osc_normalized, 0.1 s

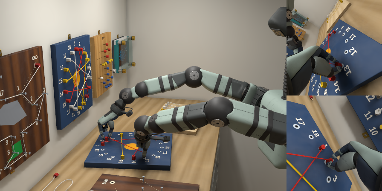R 721 -292 863, 1 3 -100, 99 12 1, 2, tips 12 29 105, 13 48 106, 5 38 53, -8 36 47. L 566 -114 860, 5 -13 -99, 3 99 -13, 1, tips 12 -29 104, 13 -49 106, 6 -37 53, -8 -36 47. Base. Camera 636 1247 1482, -5 -96 -27, -100 5 -1

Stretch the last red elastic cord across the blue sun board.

[0.001, -0.001, -0.006, 0.006, -0.005, 0.035, 1.00, 0.000, 0.000, 0.000, 0.000, 0.000, 0.000, 0.000, 0.000, 0.000, 0.000, 0.000, 0.000, 0.000, 0.000, 0.000, -0.005, 0.000, -0.037, 1.00, 0.000, 0.000, 0.000, 0.000, 0.000, 0.000, 0.000, 0.000, 0.000, 0.000, 0.000, 0.000, 0.000, 0.000, 0.000]
